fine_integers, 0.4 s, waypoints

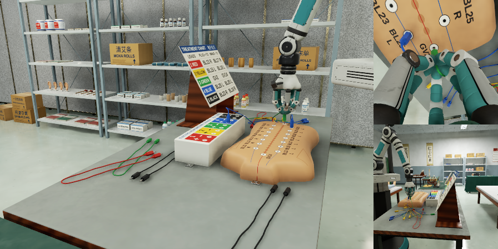R 369 228 113, 0 0 -100, 87 -50 0, 0, tips 0 -9 144, 10 -4 145, 6 6 145, -2 6 145, -7 -3 145. Base. Camera -628 981 395, 91 -31 -27, -32 -95 -1
36915,22828,11297,27177,15700,14,0,0,-894,14421,961,-447,14487,609,556,14465,-222,577,14517,-675,-251,14460,0,0,0

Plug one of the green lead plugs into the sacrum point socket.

36759,22901,10600,27177,15697,4,1492,0,820,13211,-1597,495,12433,-1095,-1497,12361,1279,-1825,12216,1867,602,12356,-2,-3,0
